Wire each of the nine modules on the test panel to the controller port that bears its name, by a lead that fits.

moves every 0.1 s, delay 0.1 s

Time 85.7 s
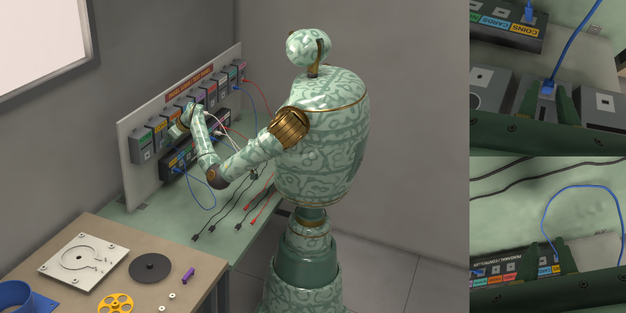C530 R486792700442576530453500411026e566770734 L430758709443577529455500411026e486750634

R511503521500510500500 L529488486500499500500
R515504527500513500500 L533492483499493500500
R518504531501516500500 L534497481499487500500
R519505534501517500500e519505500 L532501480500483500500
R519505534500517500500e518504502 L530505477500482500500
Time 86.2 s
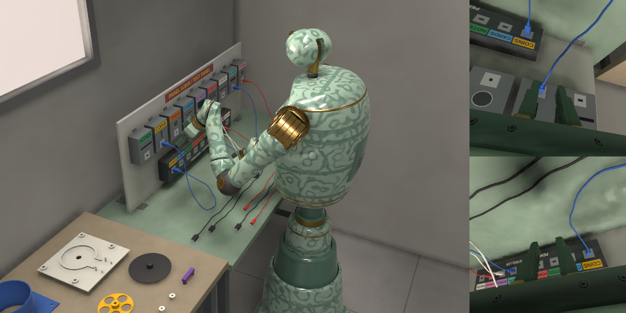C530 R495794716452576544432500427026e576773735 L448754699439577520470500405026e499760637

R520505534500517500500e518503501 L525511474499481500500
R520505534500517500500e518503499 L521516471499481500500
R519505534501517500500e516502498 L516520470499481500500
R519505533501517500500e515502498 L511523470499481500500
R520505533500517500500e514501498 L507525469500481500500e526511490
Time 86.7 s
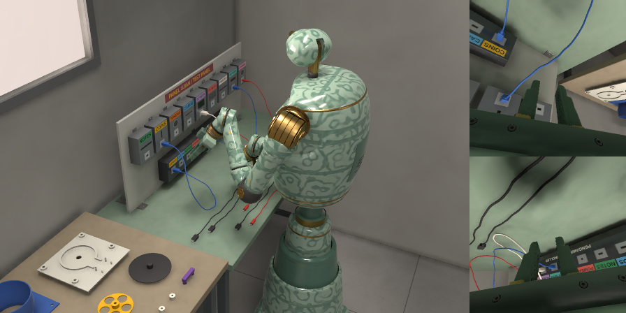C530 R505797735469576557412499452026e586774735 L458763683436576497504500400026e516769636

R520505533500517500500e512501498 L505525470500481500500e523509489
R520505533500517499500e510500498 L504525471500481500500
R519505533501517499500e509500498 L502526471499482500500
R520505532501517500500e508501498 L502527470499482500500
R520504532500517500500e507501499 L502526471500482500500
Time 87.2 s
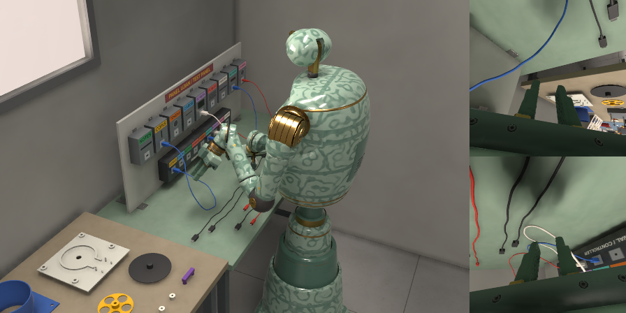C530 R515800752487576563402500480026e591774735 L460776669440576477535499406026e524772630

R520505533500517500500 L502525471500482500500
R519505532500517500500 L502526472500482500500
R520505531500517500500 L503526472500482499500
R520505531501516500500e501500502 L503525472500482499500
R519504530501516500500e499500504 L503525472500482500500
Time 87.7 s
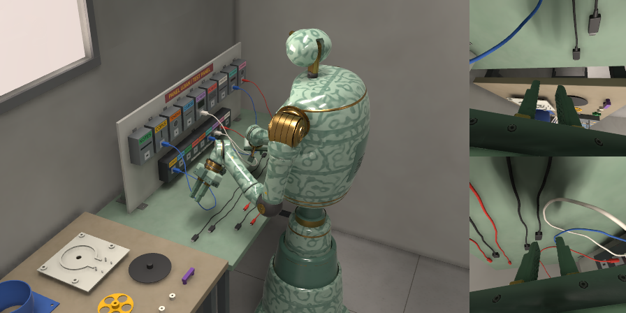C530 R527804771510576564401500515026e594775734 L461792651453577456568499427026e532774625

R518504529500515500500e497500503 L503525473500483500500
R516504525500514500500e496499502 L503523475500484500500
R514503521500512500500 L503520479500486500500
R511502517500509500500 L503516483500489500500
R509502514500507500500 L502513486500491500500
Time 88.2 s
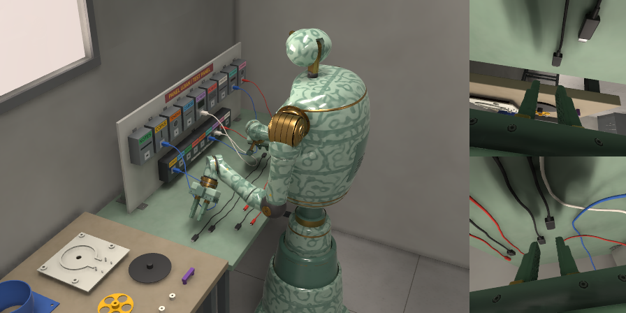C530 R535806784524577559407500538026e592774736 L462804639467577445585499447026e534774623

R507501511501506500500 L501509490500493500500
R504500507501504500500 L501505493500496500500
R502500503 L501502497500498500500
hold
hold
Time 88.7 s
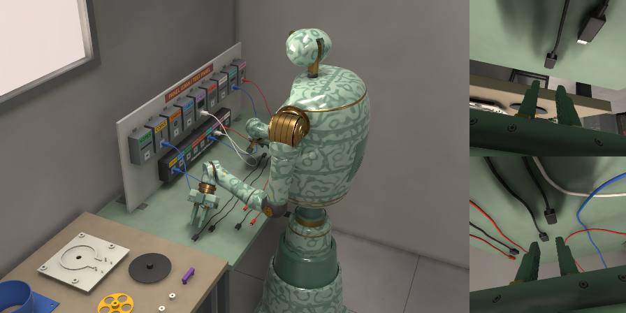C530 R538807788528576558410500544026e591774736 L463807635472577442589499455026e535774624

hold
R498505503500499500500 L498506499e496500493
R496512506499498500500 L497514497
R495517507499497500500 L497518497
R496520506500497500500e503498516 L498520498501501501500
R498519504500498500500e503498514 L499518499
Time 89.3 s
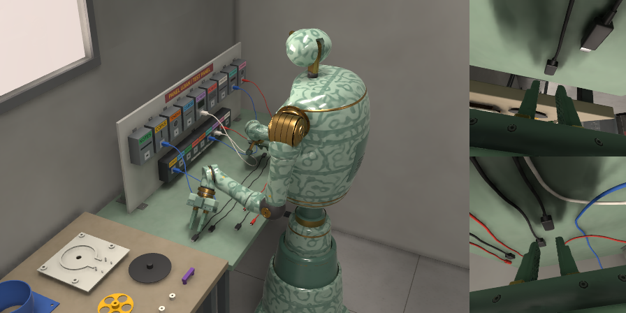C530 R536812790527577558409500541026e592774742 L462814634472576442589499455026e533774620

R499515501 L500514499500500500500
R500511499 L500510500
R500507500 L500507500
R500504500 L501504500
hold
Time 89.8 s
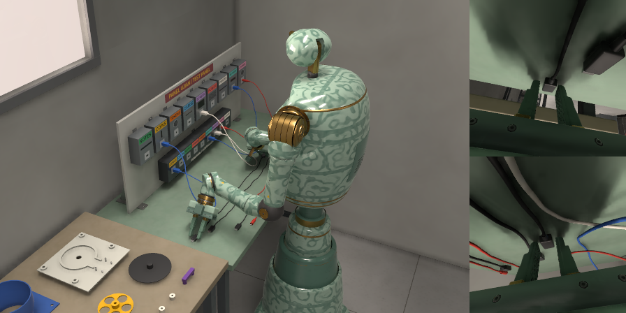C530 R535819791526577559409500540026e592773744 L461820634471576442589500455026e532774618

hold
R500499500500500500474 L500499500500500500474
hold
hold
hold
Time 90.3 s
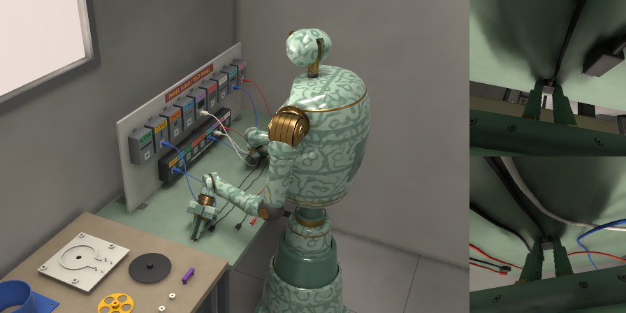C530 R535819791526577559409500540016e592773744 L461820634471576442589500455017e532774619

R501499500 L500499500
R500494499 L501494500
R500488499 L501488500
R500481499 L501481501
R499476498 L501476502e503501505
R499478498 L501478502
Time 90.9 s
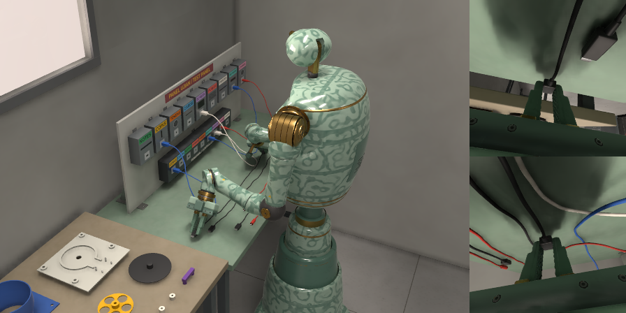C530 R535812790526577558408500540016e591774741 L462812634471577443589500455017e533774620

R499482499e497500497 L500482501
R500490499 L500490500
R500497500
hold
hold
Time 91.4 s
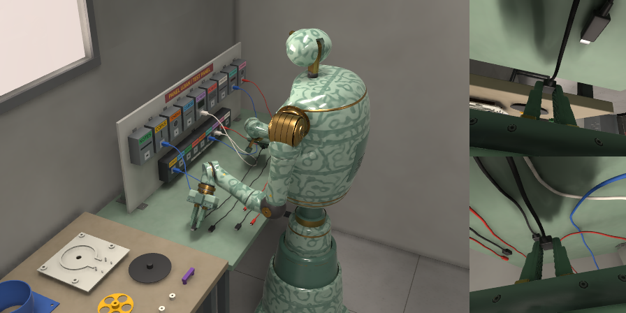C530 R535807790526577559409500540016e591774740 L462808635471576442589500455017e534774622

hold
hold
hold
hold
hold
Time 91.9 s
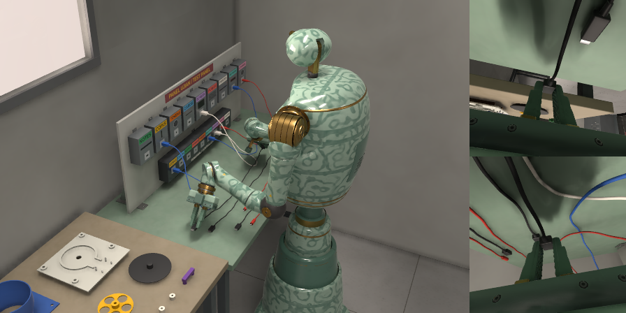C530 R535807790526577559409500540016e590774740 L462808635471576442589500455017e534774622

hold
hold
R498498495500497500500 L498496503500503500500
R495497490500495500500 L496492506500506500500
R492496483500492500500 L494488508500510500500
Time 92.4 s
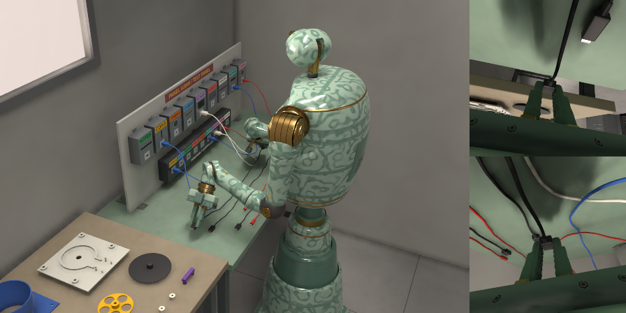C530 R534806788524577560407500537016e591774739 L461806636469576444587500451017e533774622

R489495477500489500500 L492485511500513500500
R486494471500486500500 L490482514500515500500
R483493467500484500500e505500497 L489480515500517500500
R482492465500483500500e503500499 L488480515500518500500
R482492464499482500500e501501498 L488480515500517500500
